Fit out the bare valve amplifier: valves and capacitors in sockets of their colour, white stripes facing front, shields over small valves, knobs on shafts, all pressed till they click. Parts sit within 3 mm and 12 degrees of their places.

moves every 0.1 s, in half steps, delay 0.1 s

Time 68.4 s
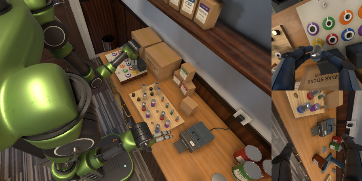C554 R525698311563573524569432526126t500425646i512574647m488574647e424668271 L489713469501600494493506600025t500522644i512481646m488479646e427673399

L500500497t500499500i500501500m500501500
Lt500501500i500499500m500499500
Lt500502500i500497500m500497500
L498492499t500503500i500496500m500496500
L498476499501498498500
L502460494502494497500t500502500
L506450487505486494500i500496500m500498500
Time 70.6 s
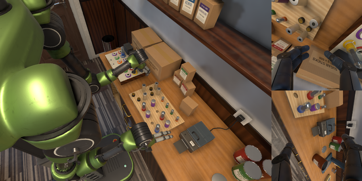C554 R525698311563574524569432526126t500425646i512574647m488574647e424668271 L511707441541590516423526558039t500529645i512472646m488472647e425674390

L524508463488464470500
L524508463487464472500
L524510463484464472500
L525510461481466472500
L525510461479466475500
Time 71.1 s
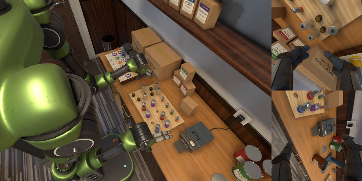C554 R525698311563574524569432526126t500425646i512574647m488574647e424668271 L517708433554582520418545535039t500529645i512472646m488472647e422675388

L525508461477466477500
L525508461473466479500
L527508460472466480500
L527508460471466482500
L527508460471466485500
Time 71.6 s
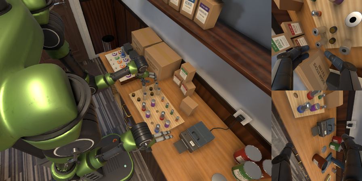C554 R525698311563573524569432526126t500425646i512574647m488574647e424668271 L523710425561577520421562503039t500529645i512472646m488472647e422675388

L528508461469466488500
L528508461469466491500
L529508460468466495500
L528508458468466498500
L531506458467466500500
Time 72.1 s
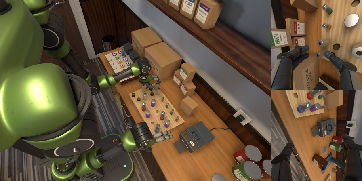C554 R525698311563574524569432526126t500425646i512574647m488574647e424668271 L530713415560578518430562465039t500529645i512472646m488472647e427674388

L531508458468466502500
L531508458468466505500
L532508456470466509500
L532506456472466513500
L534508458474466517500
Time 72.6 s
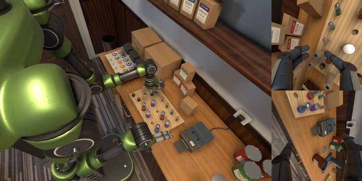C554 R525698311563573524569432526126t500425646i512574647m488574647e424668271 L537715407552584515439549438039t500529645i512472646m488472647e435672390

L535508456474466520500
L535508456477466525500
L533508458480468528500
L533508458484470530500
L533510458487472533500
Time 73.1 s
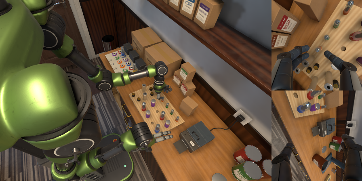C554 R525699311563574524569432526126t500425646i512574647m488574647e424668271 L544717398531594512451527417039t500529645i512472646m488472647e450666391

L535512459490472533500
L534514460492476532500
L526518467493480528500
L517522475495488522500
L510528485499492514500
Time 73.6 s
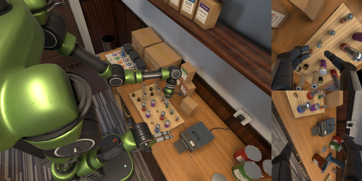C554 R525699311563574524569432526126t500425646i512574647m488574647e424668271 L551722389506599509462511408039t500529645i512472646m488472647e468655390

L503528492
L500524497
hold
hold
L497500500
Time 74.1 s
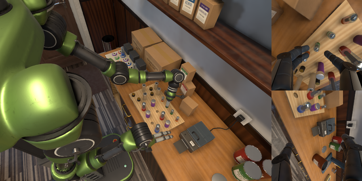C554 R525699311563573525569432526126t500425646i512574647m488574647e424668271 L551726389504599510463510408039t500529645i512472646m488472647e471652390

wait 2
L496506502t500495500i500504500m500505500
L496516502
L496528502t500495500i500504500m500505500
L497534500t500495500i500504500m500505500
L497536500t500495500i500504500m500505500
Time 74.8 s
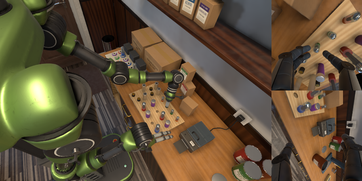C554 R525698311563573525569432526126t500425646i512574647m488574647e424668271 L551729389504599510463510408030t500523645i512476646m488477647e472651391

L497530500t500495500i500504500m500505500
L497518500t500495500i500504500m500505500
L497508500t500495500i500504500m500505500
Lt500495500i500504500m500505500
Lt500495500i500504500m500505500
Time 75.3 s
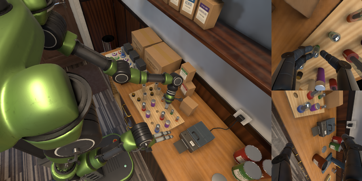C554 R525699311563573525569432526126t500425646i512574647m488574647e424668271 L551735389504599510462510408016t500516646i512482646m488484647e474649391

Lt500501500i500504500m500500499
L497496500t500501499i500504500m500500499
L497486500498500499500t500493497i500503499m500506498
L497470500498502496500t500480492i500511496m500515495
L494452501500506487500t500475488i500515493m500519493
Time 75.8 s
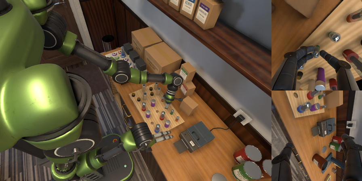C554 R525699311563574525569432526126t500425646i512574647m488574647e424668271 L551733389504599509462510408012t500515645i512485647m488485646e472651391

L490438503503512477500i500516493m500519492
L479426507505518468500t500478488i500518492m500521491
L470422512506522464500t500475486i500520490m500523489
L455430518507524465500t500473484i500522489m500526488
L445444525509524466500t500472484i500523489m500527487
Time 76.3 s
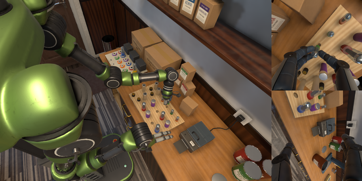C554 R525698311563573525569432526126t500425646i512574647m488574647e424668271 L548719390525596510455520413009t500512644i512486646m488486646e454664389

L434464532512526469500
L426480539516526470500
L421490545521528471500
L419494551525530474500
L421496558529532480500
